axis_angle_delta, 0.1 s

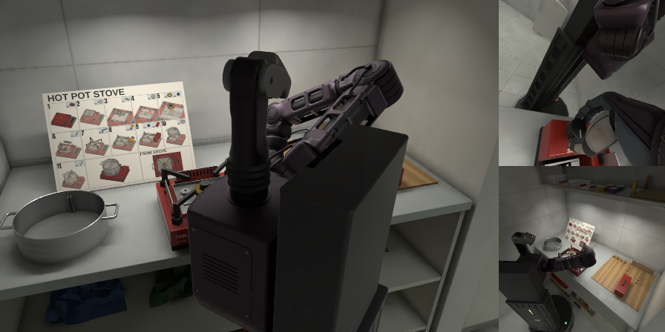R 172 -318 88, -2 2 -100, -31 95 3, 26, tips 12 18 105, 20 57 105, 6 57 105, -8 35 51, -18 34 46. Base. Camera -246 460 643, 47 -74 -47, -84 -54 1

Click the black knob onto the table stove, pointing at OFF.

position: 0.1 0.0 -0.2; rotation: 0.36 0.93 0.04 0.5; gripper: 1.0; thumb: 0.1 0.9 -0.2; index: -0.1 -0.4 -0.1; middle: 0.0 -0.3 0.0; ring: 0.0 0.0 -0.1; little: 0.0 0.0 0.0
base: 0.0 0.0 0.0
